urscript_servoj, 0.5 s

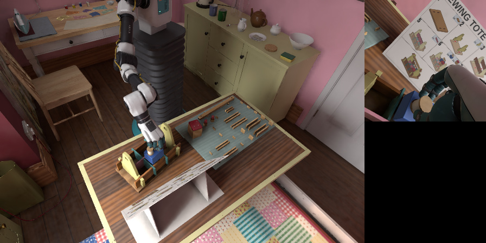R joints 35 38 61 40 -65 -18, 555 -543 163, -1 -3 -100, 100 -1 -1, 20, tips 16 28 124, 21 64 125, 3 63 125, -10 40 66, -22 39 60. Torso joints 410. Base. Camera 1019 -919 966, -43 51 -74, 74 67 3
servoj([0.6052, 0.6584, 1.0721, 0.7014, -1.1371, -0.3214])
rq_move(202)
set_thumb([0.016, 0.028, 0.124])
set_index([0.021, 0.064, 0.125])
set_middle([0.003, 0.063, 0.125])
set_ring([-0.010, 0.040, 0.066])
set_little([-0.022, 0.039, 0.060])
set_torso([0.410])
set_base([0.000, 0.000, 0.0000])

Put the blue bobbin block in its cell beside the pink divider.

servoj([0.5562, 0.6658, 1.1242, 0.6958, -1.1096, -0.2885])
rq_move(242)
set_thumb([0.016, 0.042, 0.121])
set_index([0.021, 0.056, 0.123])
set_middle([0.004, 0.057, 0.122])
set_little([-0.021, 0.039, 0.059])
